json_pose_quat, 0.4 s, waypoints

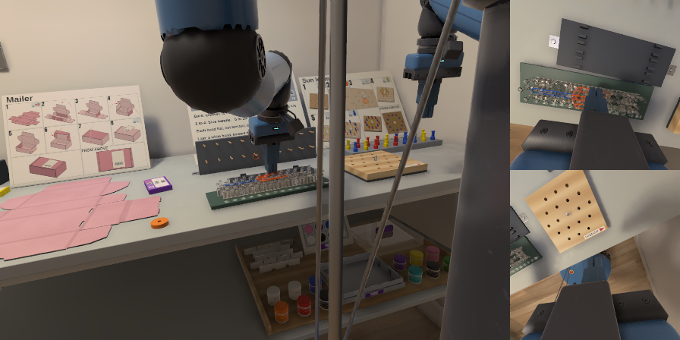R 434 -187 163, 14 0 -99, 0 -100 0, 2. L 439 164 60, 24 7 -97, 32 -95 1, 1. Base. Camera -223 172 250, 96 4 -28, 2 -100 -8
{"right": {"position": [0.434, -0.187, 0.163], "rotation": [0.001, 0.998, 0.002, 0.070], "gripper": 0.002}, "left": {"position": [0.439, 0.164, 0.060], "rotation": [0.016, -0.979, -0.161, -0.125], "gripper": 0.001}, "base": [0.000, 0.000, 0.000]}

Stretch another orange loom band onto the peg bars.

{"right": {"position": [0.435, -0.187, 0.163], "gripper": 0.006}, "left": {"position": [0.442, 0.162, 0.058], "rotation": [0.006, -0.985, -0.161, -0.059], "gripper": 0.005}, "base": [0.000, 0.000, 0.001]}
